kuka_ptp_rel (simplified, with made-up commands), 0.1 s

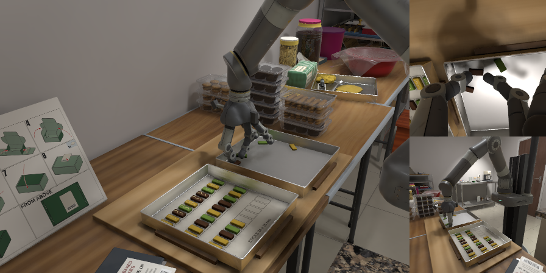R joints -36 44 -36 105 23 51 58, 595 75 52, 0 1 -100, -2 -100 -1, 20, tips 0 -23 176, 30 124 157, 0 21 178, -30 124 157. Torso joints 666. Camera -60 897 608, 63 -65 -43, -72 -69 -1

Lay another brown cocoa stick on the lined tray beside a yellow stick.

PTP_REL {A1 0.32, A2 0.58, A3 0.22, A4 -0.39, A5 0.16, A6 0.05, A7 -0.10}
GRIP(12.3)
SET_thumb({thumb_x 0.0, thumb_y 2.7, thumb_z 0.0})
SET_middle({middle_x 0.0, middle_y -2.5, middle_z 0.0})
